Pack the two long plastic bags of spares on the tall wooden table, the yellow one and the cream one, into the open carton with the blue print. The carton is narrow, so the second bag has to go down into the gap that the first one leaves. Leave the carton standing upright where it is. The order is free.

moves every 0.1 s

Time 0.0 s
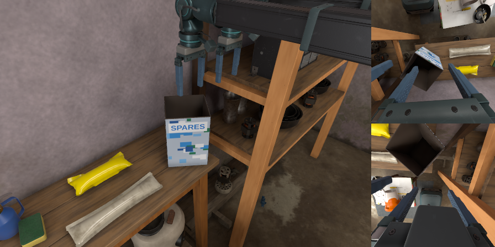C535 R536590448500600500572500570080e556527433 L505590425500600500428500430080e520527405

R500500498 L500501498
R504500494 L497501497500497500500
R510500488 L493501495500492500500
R517500480 L488501493500487501500
R522500474 L484501491500484501500
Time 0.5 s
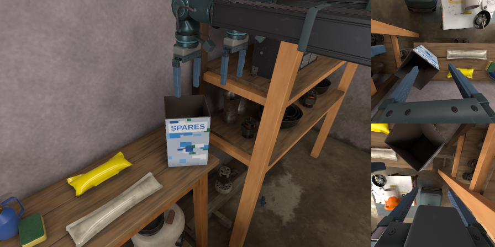C535 R541590442500600500572500570080e560527429 L501590424499600500438500422080e518527404

R525500472 L482501490501482501500
R525500472 L481501489501480501500
R525500472 L482501489500480501500
R525500472 L482501490500481501500
R525500472 L482501490500481501500
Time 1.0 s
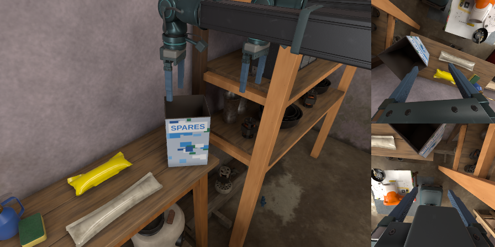C535 R553590430500600500572500570080e574527416 L493589419498600500465499406080e510527400

R525500472 L482501489500481501500
R525500471 L481501489500480501500
R525500471 L481501489500480501500
R525500472 L482501490500481501500
R525500473 L482501490500481501500
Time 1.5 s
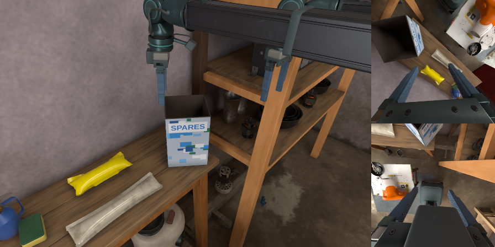C535 R566590416500600500572500570080e587527403 L483589415497600499500499400080e502527397

R525500472 L482502490500481501500
R525500471 L482502489500481501500
R525500472 L482502489500481501500
R525500472 L482501489500481502500
R526500476 L482502490500481502500
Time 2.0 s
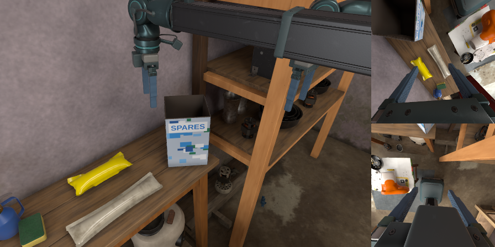C535 R581590401500600500572500570080e601527390 L473589409495600497538499407080e494527394

R529500481 L482502490500481501500
R532500486 L482502490500481501500
R535500489 L482502489500481501500
R532500491 L484502490500483501500
R524500493 L488502492500487501500
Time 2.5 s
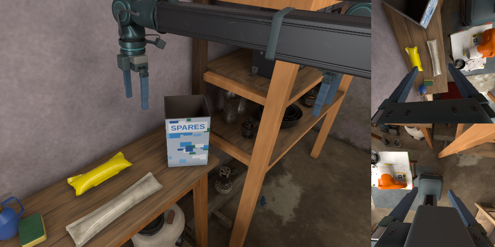C535 R597590396500600500572500569080e618527384 L464589405495600495566500425080e486527392

R514500496 L493502495500492501500
L497503497
R501500498 L499502498500499500500
hold
hold
hold
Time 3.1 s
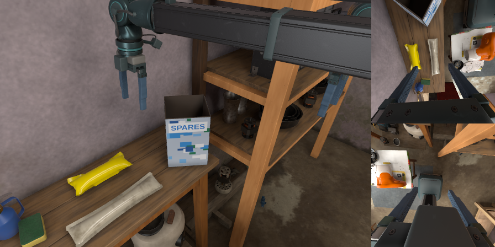C535 R600590395500600500572500570080e621527383 L463589404495600495570500428080e484527391

hold
R499500497
hold
R500500497
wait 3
R499501498 L500504498
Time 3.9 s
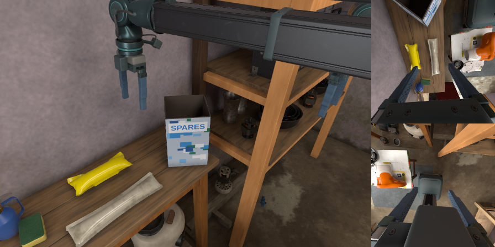C535 R600590395500600500572500570080e621527382 L463589404495600495570500428080e485527391

R500504498 L500506498
R500508498e506508504 L500510498e506508505
R500511499e506511505 L500514499e506511505
R499515499e505515505 L500517499e506515505
R500518498e505518504 L500520499e506518505
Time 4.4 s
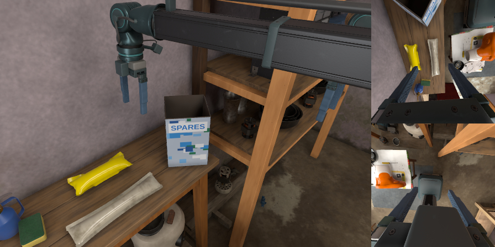C535 R599594395500600500572500570080e621532383 L463593404495600495570500428080e485532391

R500522498e506520504 L500524498e505520505
R500525498e506522504 L500527498e505522504
R500528499e505523504 L500530498e505523504
R500529498e505523504 L500531499e505523504
R500530498e505523504 L500532499e505523504
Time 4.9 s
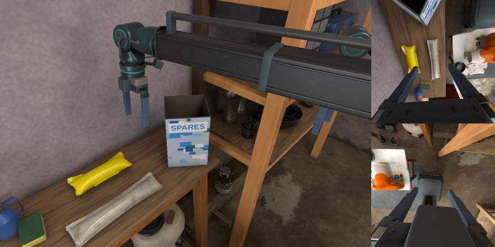C535 R600606395500600500572500570080e621544383 L463605404495600495570500428080e485544391

R500529498e505523504 L500531498e505523505
R500529499e505523504 L500532498e505523504
R500531499e505523504 L500533498e505523504
R499530498e505523504 L500532499e505523505
R499530498e505523504 L500532499e505523505
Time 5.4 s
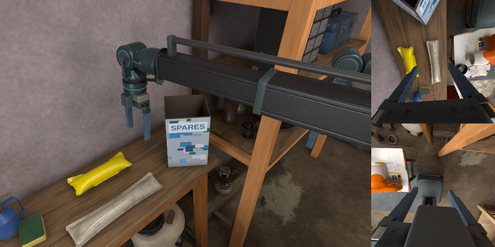C535 R599619395500600500572500570080e621556383 L463618404495600495570500428080e485556391

R500530498e505523504 L500532499e505523505
R500530499e506523504 L500532498e505523504
R500530499e505523504 L500532498e505523504
R500530498e505523504 L500533498e505523504
R500531498e505523503 L499533499e504523504
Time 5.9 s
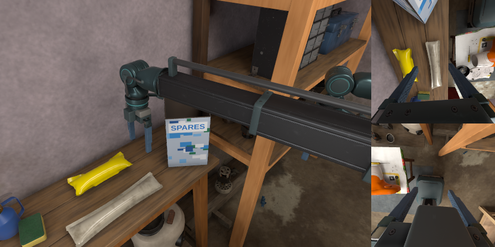C535 R599631395500600500572500570080e621569383 L463630404495600495570500428080e485569391

R500529498e505523504 L500531499e505523505
R500530499e505523504 L500532499e505523504
R500530499e505523504 L500532499e505523504
R500530498e505523504 L500532499e505523504
R500530498e505523503 L500532498e505523504
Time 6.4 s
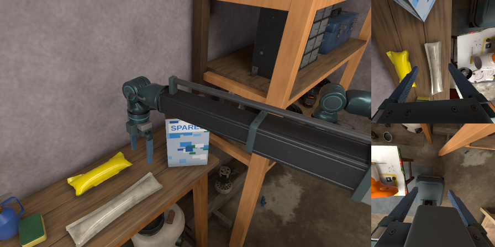C535 R600644395500600500572500570080e621581383 L463643404495600495570500428080e485581391

R500530498e505523504 L500532498e505523504
R499530499e504523504 L500532498e504523504
R499530499e504523504 L500532499e504523504
R500530499e505523504 L500533499e504523504
R500530498e505523503 L500532499e504523504
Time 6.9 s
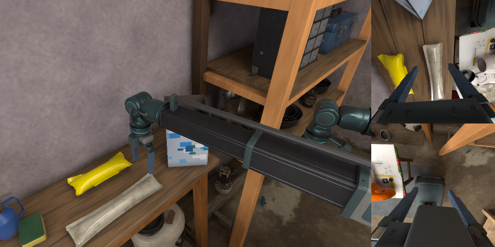C535 R599656395500600500572500570080e621594383 L463655404495600495570500428080e485594391

R500530498e505523503 L500532499e504523504
R500530499e505523503 L500532499e504523504
R500530499e505523504 L500532499e504523504
R500529499e505523503 L500531499e504523504
R500530498e504523503 L500532499e504523504
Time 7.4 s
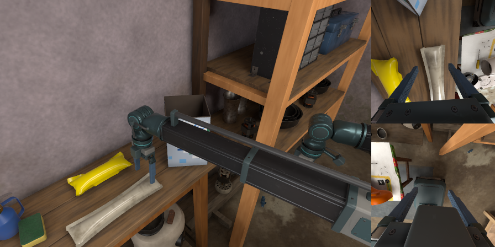C535 R599669395500600500572500570080e621606383 L463668404495600495570500428080e485606391

R500529499e504523503 L500531499e504523504
R500528499e504523503 L500531498e504523503
R500527499e504523503 L500529498e504523504
R500523498e504523503 L500525499e505523504
R500519498e504518503 L500521499e505518504
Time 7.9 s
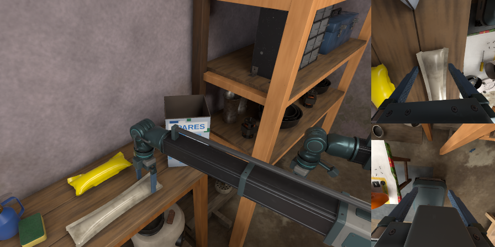C535 R600681395500600500572500570080e622618383 L463680404495600495570500428080e485618391

R500513499e504512503 L500515499e504512504
R500507499e504507503 L500509499e504507503
R500503499e504503503 L500506499e504503504
hold
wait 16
L500502499501500500493
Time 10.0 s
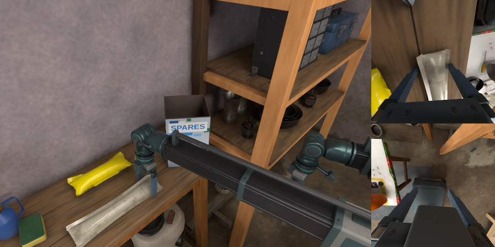C535 R600685395500600500572500570080e622622383 L463684404495600495570500428080e485622392

hold
L500502498500500500500
L499502499500500500493
hold
L500502499500500500493
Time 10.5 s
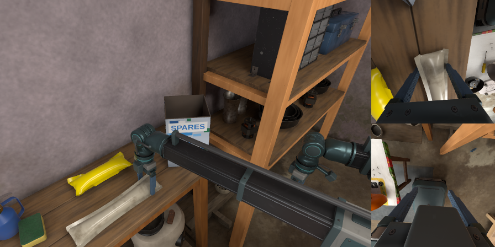C535 R600685395500600500572500570080e622622383 L463684404495600495570500428066e485622391

hold
L500502499500500500493
hold
L500502499500500500493
hold
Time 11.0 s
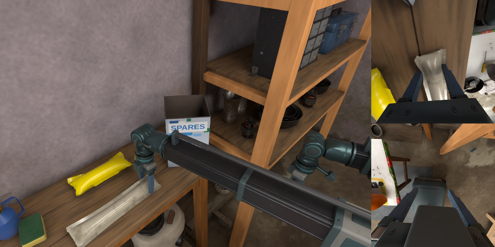C535 R600685395500600500572500570080e622622383 L463684404495600495570500428045e485622392

L500502499500500500493
hold
L500502499501500500493
hold
L500502498500500500493
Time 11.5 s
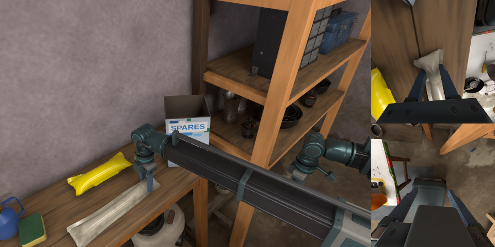C535 R600685395500600500572500570080e622622383 L463684404495600495570500428031e485622391

hold
L500502499500500500493
hold
L500502499500500500493
hold
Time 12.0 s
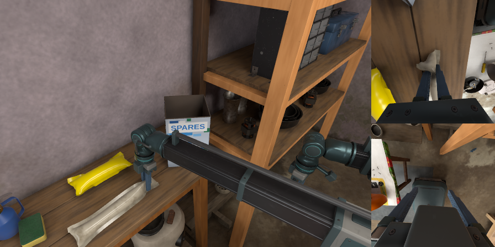C535 R600685395500600500572500570080e622622383 L463684404495600495570500428011e485622391

L500502499500500500496
hold
L500502499501500500497
hold
hold
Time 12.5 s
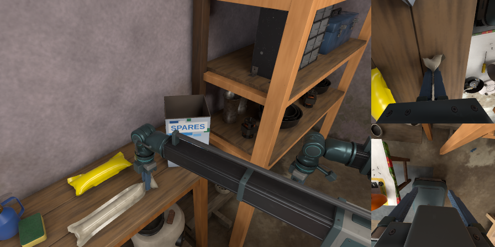C535 R600685395500600500572500570080e622622383 L463684404495600495570500428003e485622391

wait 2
L499503498500500500504
hold
L499502499
R499497499 L500500499
R499494499e504493503 L500496499e504493505
R500490499e504490503 L500492498e504490504
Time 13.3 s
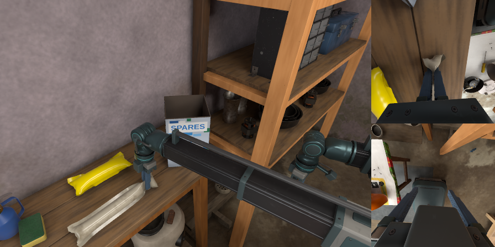C535 R599683395500600500572500570080e621621383 L463682404495600495570500428004e485621391

R500486498e505486503 L500488498e503486504
R500483498e504483503 L500485499e503483505
R500480499e504480503 L500482499e504480505
R500477499e504478503 L500478499e504478505
R500473499e504477503 L500475499e504477505
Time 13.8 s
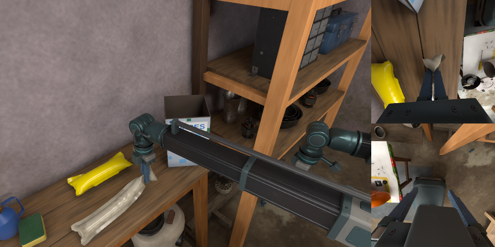C535 R599673395500600500572500570080e621612383 L463672404495600495570500428003e485612391

R500471498e504477503 L500472499e505477506
R500471499e504477503 L500473499e505477506
R500471499e504477503 L500473498e504477505
R500471499e504477503 L500472498e504477505
R500470498e505477503 L500472498e504477506
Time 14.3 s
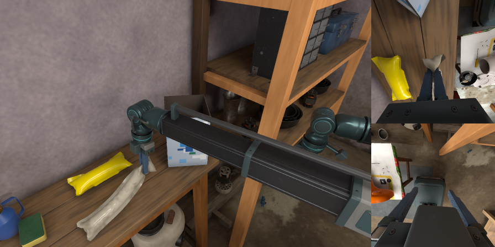C535 R599662395500600500572500570080e621599383 L463661404495600495570500428003e485599391

R500470498e505477503 L500472499e504477506
R500471499e505477503 L500472499e504477506
R500471499e505477504 L500472499e504477506
R500471499e505477504 L500472498e504477506
R500471498e505477503 L500472498e504477506
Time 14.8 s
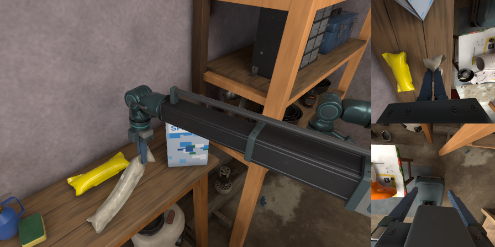C535 R599648395500600500572500570080e621587383 L463647404494600495570500428003e485587391

R500470498e505477503 L500472499e504477506
R500470498e505477503 L500472499e504477506
R500470499e505477504 L500471499e505477506
R500471499e505477504 L500472498e505477506
R500471499e505477504 L500472498500500500500e505477506
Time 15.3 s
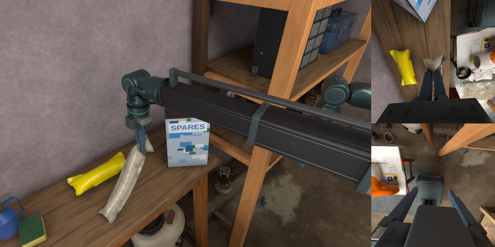C535 R599636395500600500572500570080e621574383 L463635404495600495570500428003e485574391

R500470498e505477504 L500472498e505477506
R500470498e505477504 L500471499e505477506
R500470498e505477504 L500471499e505477506
R500470498e505477504 L500471499e505477506
R500470498e505477504 L500471498e505477506
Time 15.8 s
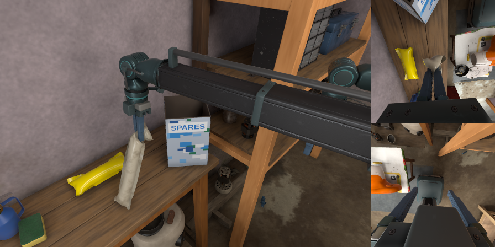C535 R599623395500600500572500570080e621562383 L463622405494600495570500428003e485562391

R500470499e505477504 L500472498e505477506
R500471499e505477504 L500472498e505477505
R500470498e505477504 L500471498e505477506
R500470498e505477504 L499471498e505477506
R500470498e505477504 L500471498e505477506
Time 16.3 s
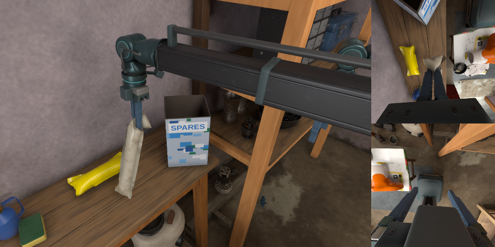C535 R599611395500600500572500570080e621549383 L463610404494600495570500428003e485549391

R500471499e505477504 L500472499e505477506
R500470498e505477504 L500471499e505477506
R500471498e505477504 L500472498e505477506
R500471498e505477504 L500472498e506477506
R500471498e505477505 L500472498e505477506
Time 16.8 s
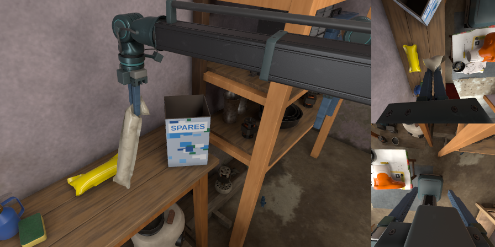C535 R599598395500600500572500570080e621537382 L463597404494600495570500428003e485537391

R500472498e505477505 L500473498e505477506
R500475499e505477505 L500476498e505477506
R500479499e505479505 L500480498e505479506
R500485498e505485504 L500486498e505485506
R500491498e505491504 L500492498e505491506
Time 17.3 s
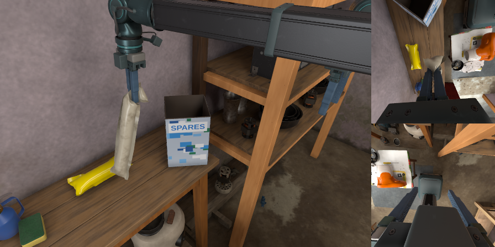C535 R599588395500600500572500570080e621526383 L463587404495600495570500428003e485526391

R500495498e505495504 L500496498e505495506
Re505498505 Le505498507
hold
L500502499
hold
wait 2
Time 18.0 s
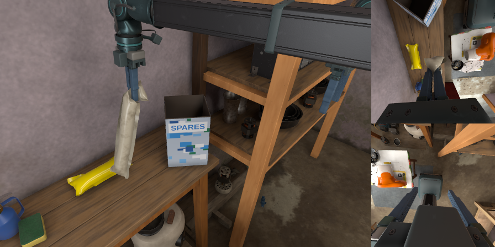C535 R599587395500600500572500570080e621524382 L463586405495600495570500428003e485524391

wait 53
L502502497504497499500
L504502497508493497500
L503501498513491495500
L502499501516492495500
L501497502517492494500
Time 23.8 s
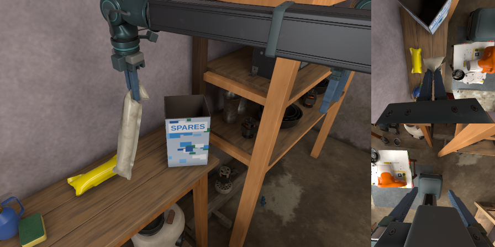C535 R599587395500600500572500570080e621524382 L464586405501599512577507437003e483524382

L502495503517491494500
L501492503517491494500
L501490502517492494500
L501487502517492494500
L501485503517491494500
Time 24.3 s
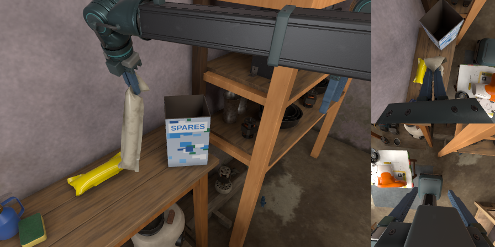C535 R599587395500600500572500570080e621524383 L465580407507591542587515453003e480524367

L501483504517491494500
L502481504517492494500
L503479504517492494500
L503477505518491494500
L504475506517491494500
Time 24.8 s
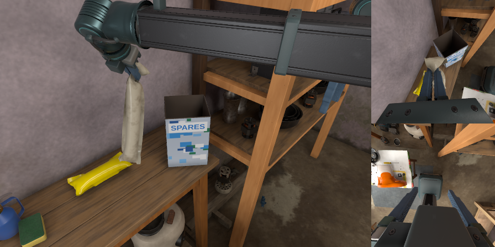C535 R599587395500600500572500570080e621524383 L466569410508573568595517472003e482524355

L505474506517491494500
L505472507517492494500
L506471508518492494500
L507470509518491494500
L509469510517491494500
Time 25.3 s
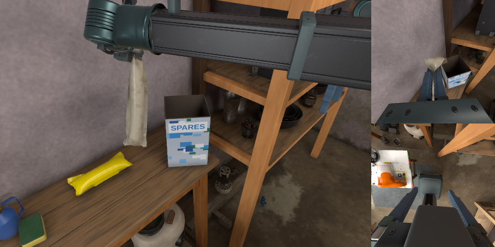C535 R599587395500600500572500570080e621524383 L468553415502548588599512491003e488524348

L511468512518491494500
L513468514517492494500
L519469520517492495500
L525472526515493495500
L533482533510495497500
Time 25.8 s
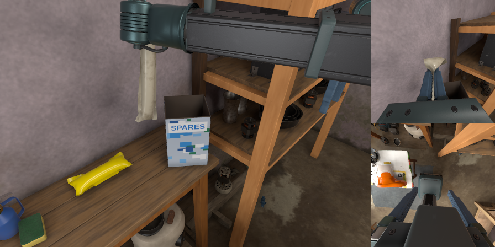C535 R599587395500600500572500570080e621524383 L477537425492521597600502508003e503524351

L537493537
L540500539
L540502539
L540502538
L539501537
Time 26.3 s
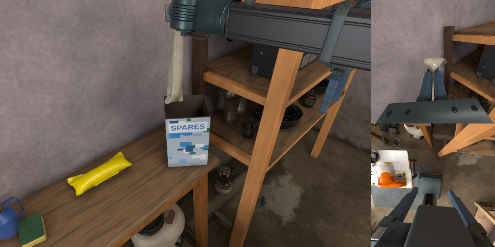C535 R600587395500600500572500570080e621524383 L497535446490518598600500510003e522524368

L532501530
L523501521
L512501510
hold
hold
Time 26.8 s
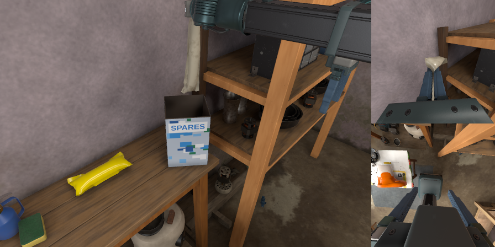C535 R600587395500600500572500570080e621524382 L507535457490518598600500510003e530524377

hold
hold
hold
L500501498
hold
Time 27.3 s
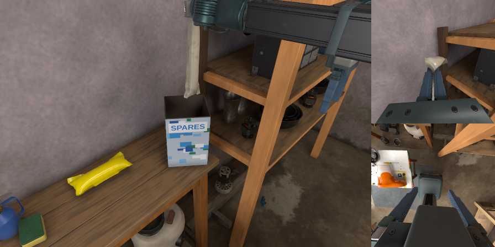C535 R600587395500600500572500570080e621524382 L507535457490518598600500510003e530524377

hold
hold
hold
hold
hold
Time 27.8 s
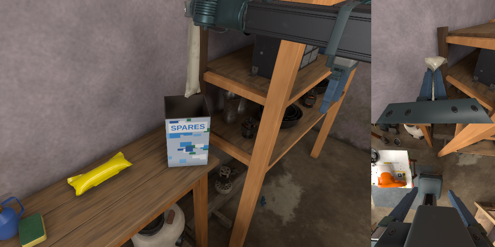C535 R600587395500600500572500570080e621524382 L507535457490518598600500510003e530524377

hold
hold
hold
hold
hold
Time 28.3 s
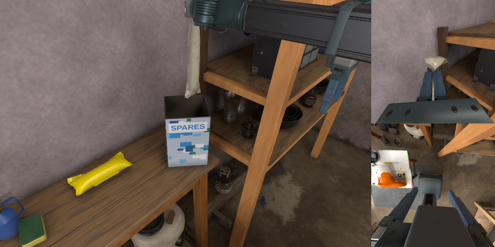C535 R600587395500600500572500570080e621524382 L507535457490518598600500510003e530524377

hold
hold
hold
hold
hold
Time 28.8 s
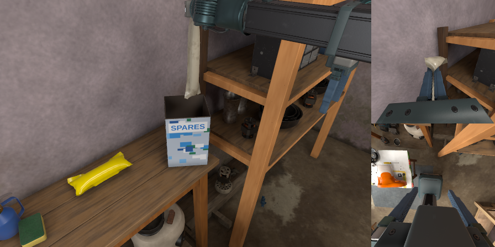C535 R600587395500600500572500570080e621524382 L507535457490518598600500510003e530524377

hold
hold
hold
hold
hold
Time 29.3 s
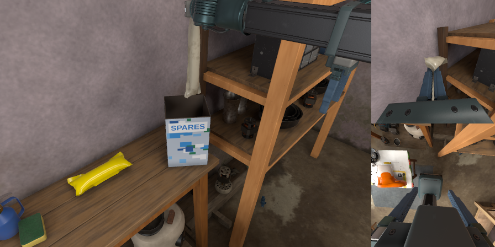C535 R600587395500600500572500570080e621524382 L507535457490518598600500510003e530524377

hold
hold
hold
hold
hold
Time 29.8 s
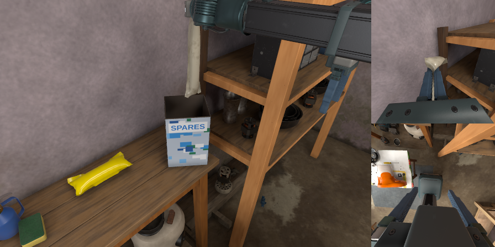C535 R600587395500600500572500570080e621524382 L507535457490518598600500510003e530524377

hold
hold
hold
hold
hold
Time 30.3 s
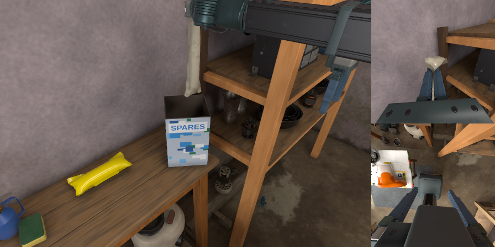C535 R600587395500600500572500570080e621524382 L507535457490518598600500510003e530524377

hold
hold
hold
hold
hold
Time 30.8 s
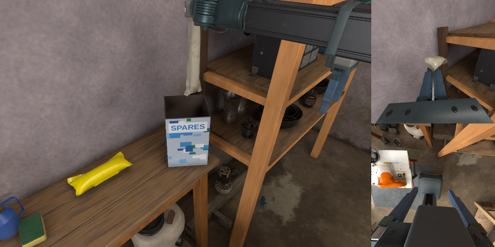C535 R600587395500600500572500570080e621524382 L507535457490518598600500510003e530524377

hold
hold
hold
hold
hold
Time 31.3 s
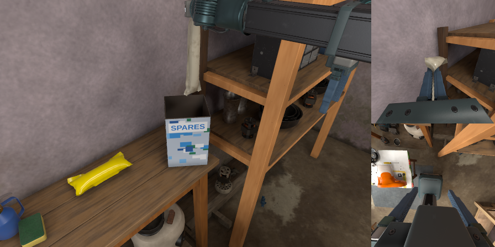C535 R600587395500600500572500570080e621524382 L507535457490518598600500510003e530524377

hold
hold
hold
hold
R500502498 L500502498
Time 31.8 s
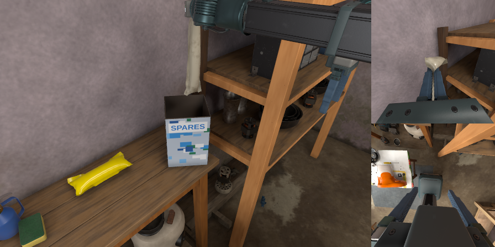C535 R600587395500600500572500570080e621524382 L507535457490518598600500510003e530524377

R500505498e506505504 L500505498e506505505
R500510498e506510504 L500510498e506510505
R499515498e506515505 L500515498e506515505
R499520498e506519505 L500521498e505519505
R500524499e506522505 L500525498e505522506
